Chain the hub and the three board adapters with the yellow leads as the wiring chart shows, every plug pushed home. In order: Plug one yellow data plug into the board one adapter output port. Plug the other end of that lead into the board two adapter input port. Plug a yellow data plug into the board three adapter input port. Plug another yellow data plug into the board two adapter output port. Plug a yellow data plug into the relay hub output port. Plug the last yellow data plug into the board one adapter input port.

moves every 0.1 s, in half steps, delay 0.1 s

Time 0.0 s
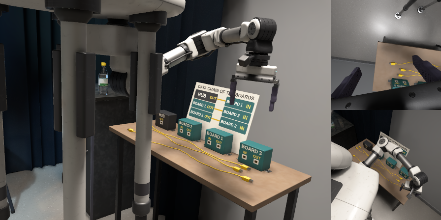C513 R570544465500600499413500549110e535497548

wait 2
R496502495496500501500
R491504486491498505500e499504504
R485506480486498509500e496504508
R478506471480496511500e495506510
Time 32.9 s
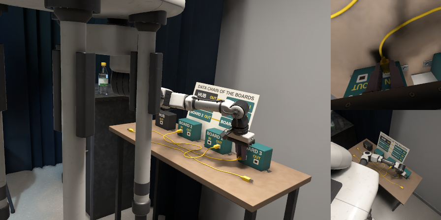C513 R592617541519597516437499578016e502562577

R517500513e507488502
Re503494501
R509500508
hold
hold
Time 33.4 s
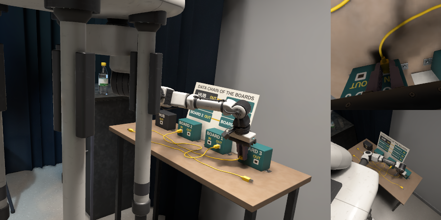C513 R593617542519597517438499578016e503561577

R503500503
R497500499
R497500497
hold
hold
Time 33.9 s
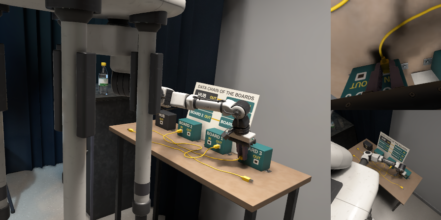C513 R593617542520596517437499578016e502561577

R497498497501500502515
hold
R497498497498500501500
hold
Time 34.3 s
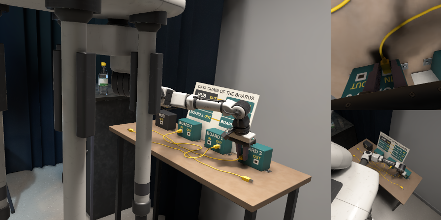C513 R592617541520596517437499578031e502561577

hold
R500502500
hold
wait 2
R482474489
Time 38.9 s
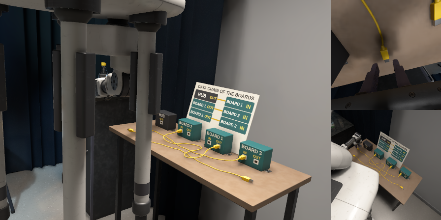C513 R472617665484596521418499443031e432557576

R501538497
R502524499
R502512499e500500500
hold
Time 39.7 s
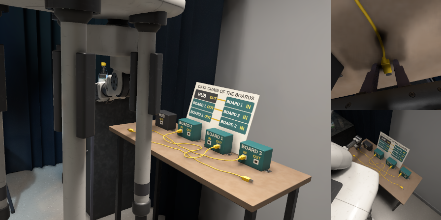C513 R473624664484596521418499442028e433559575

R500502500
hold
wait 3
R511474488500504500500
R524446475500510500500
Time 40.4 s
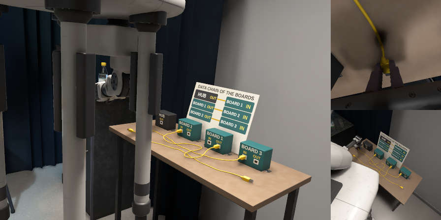C513 R473624664484596521418499443016e432558575

R529438465500522500500
R535450459500532500500e472480490
R538466456498536501500e473482490
R541480453498538501500e478488490
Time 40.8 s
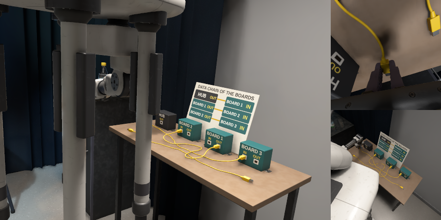C513 R480612656489596524409500459016e426554573

R543490450500538500500
R544496448500538500500
R544500448498538501500
R544502450498536501500
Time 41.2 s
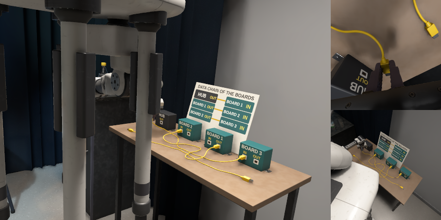C513 R489610645495596526401499487016e422555570

R544502448500536500500e489500493
R544502448500538500500e489498493
R544500448499538498500e492500494
R544502448497538499500
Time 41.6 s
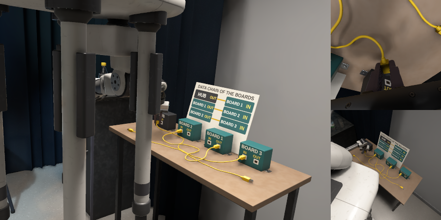C513 R499610633503596527401499515016e420555569

R544502448500538500500
R544502448500536500500
R541502446500536500500
R543502446500538500500e503496503
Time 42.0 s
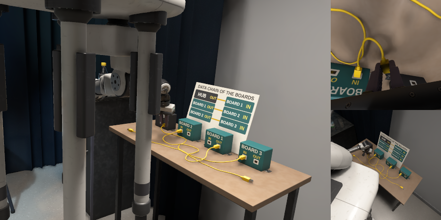C513 R508610622510596525409499542016e420556569

R544502448498538501500
R547504451498538501500
R553512457500538500500
R560520464500534500500
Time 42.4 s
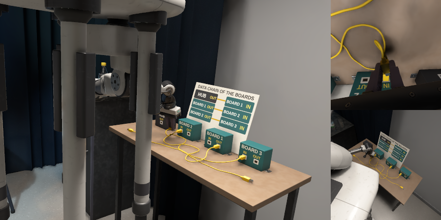C513 R518611611516597520425499566016e423556571

R560528483500524500500e538508521
R554530499499516498500
R533520504
hold
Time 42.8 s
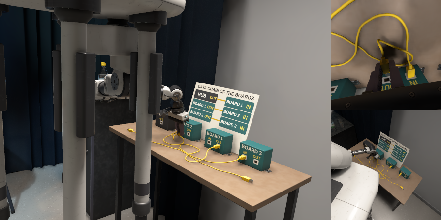C513 R530617607519597517437499578016e431558575

hold
hold
R505500503
R511500507
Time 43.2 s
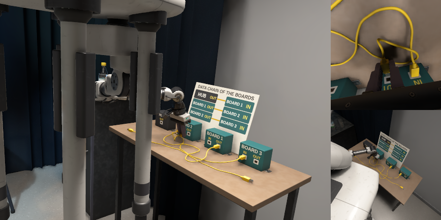C513 R530617608520597517437499578016e431558575

R513500506
R511498507
R509498508
R509500508
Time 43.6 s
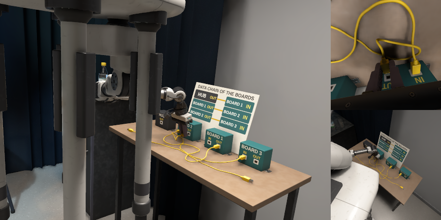C513 R533617609520597517437499578016e434558576

R511500507
R511500509
R512500511
R514500512
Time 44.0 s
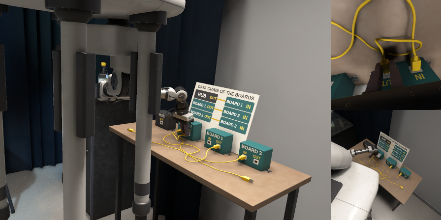C513 R535617611519597517437499578016e436558577

R515500514
R516500516
R513500513
hold
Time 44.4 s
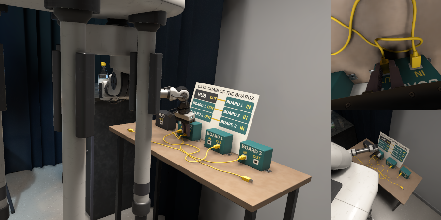C513 R536617612518597516437499578016e438558578

hold
R504500505
R498500501
R497500499
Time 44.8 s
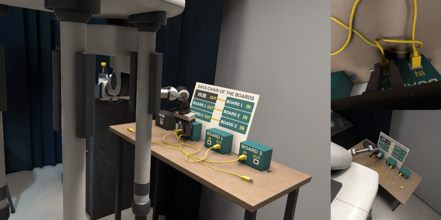C513 R536617612519597516437499578016e438559577

R497500499
hold
hold
R497500499500500500515
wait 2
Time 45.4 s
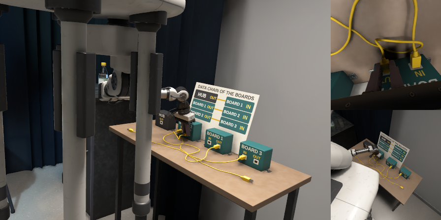C513 R536617612520596517437499578016e437559577

hold
hold
hold
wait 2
R482474489500498500500e482480497
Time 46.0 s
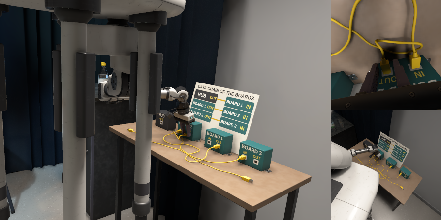C513 R536617612520597517437499578031e437559577

R461452483500494500500
R448454494500482500500
R442472509498470501500
R444488523498464501500
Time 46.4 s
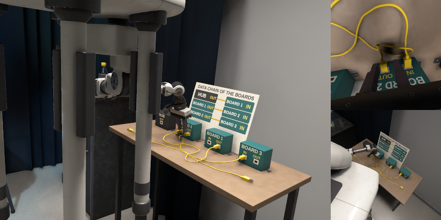C513 R527609610518596519430499571031e428555574

R446500528500462500500e477498487
R449506530500462500500e477498487
R448506528501462502500
R447504524501462502500
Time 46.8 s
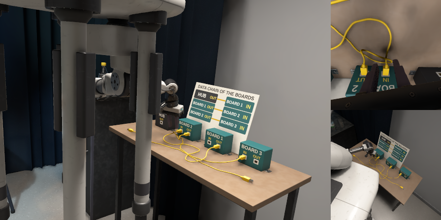C513 R515609616512597523413499549031e423555571

R446504520500462500500
R446502520500462500500
R446502520500462500500
R446502520500462500500e483502487
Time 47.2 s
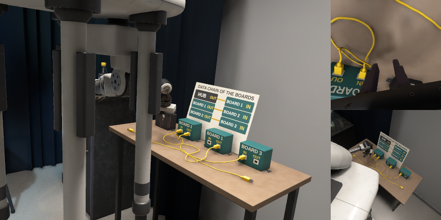C513 R504609621505597526402499522031e418557567

R445502518500462500500e480500485
R445502518500462500500e483500487
R445502518500462500500e486500488
R445502518500462500500
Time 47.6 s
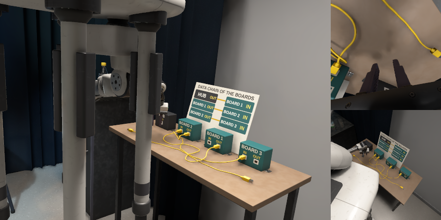C513 R492610625497597526400499492031e414557564

R445502518500462500500
R445502518498462501500
R447502517498462501500
R444502516500462500500e491500490
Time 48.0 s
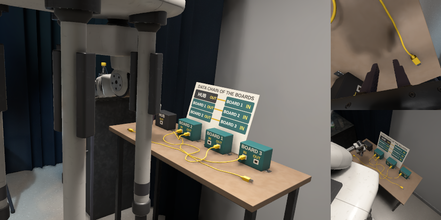C513 R480610629490597523407499464031e412559561

R444502516501462502500e491498492
R445502518501462502500e491500492
R443502519500464500500e494502494
R441502519500472500500e488498489
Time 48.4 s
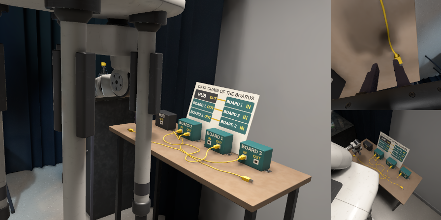C513 R468611633483597520421499439031e410559560

R443502519500480500500
R464500512
hold
R500500500
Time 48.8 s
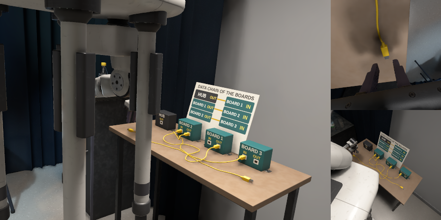C513 R458611636481597517429499430031e408558558

hold
R502504499
R503520495
R506540492
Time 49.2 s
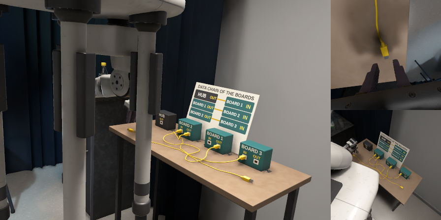C513 R458613635481597518429499430031e408559558

R506550494502498499500
R505548496
R503538497e503512497
R500524500
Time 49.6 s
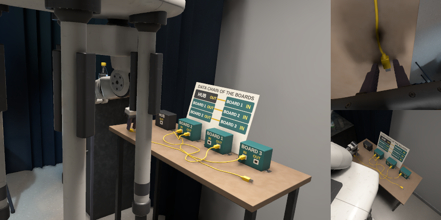C513 R459623634481596518429499429031e409564556

R500512500
hold
hold
R500502500500500500469
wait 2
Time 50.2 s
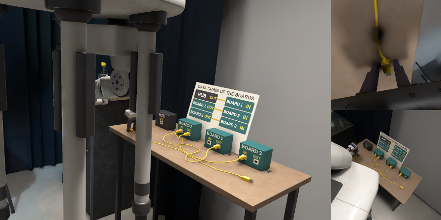C513 R459624634481596519429500429031e409565556

hold
hold
hold
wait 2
R505480503500508500500
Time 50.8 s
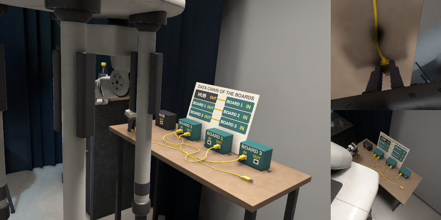C513 R459624634481596518429499429016e409565556

R509458503500516500500
R510454505500526500500
R510464505500532500500
R513472506500536500500
